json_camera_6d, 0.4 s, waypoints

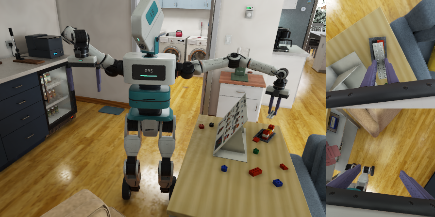R -398 -103 1212, -3 91 41, -100 -4 1, 128. L 704 25 1518, -3 91 42, 79 28 -54, 25. Base. Camera 812, 3 -91 -41
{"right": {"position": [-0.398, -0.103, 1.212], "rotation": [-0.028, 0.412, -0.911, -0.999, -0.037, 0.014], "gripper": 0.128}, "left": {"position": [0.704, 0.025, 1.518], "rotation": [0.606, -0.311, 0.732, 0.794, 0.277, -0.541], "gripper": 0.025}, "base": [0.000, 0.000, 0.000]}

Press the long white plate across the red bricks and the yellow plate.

{"right": {"position": [-0.398, -0.102, 1.212], "rotation": [-0.028, 0.412, -0.911, -0.999, -0.038, 0.014], "gripper": 0.128}, "left": {"position": [0.706, 0.096, 1.552], "rotation": [0.649, -0.297, 0.700, 0.760, 0.293, -0.580], "gripper": 0.000}, "base": [0.000, 0.000, 0.000]}
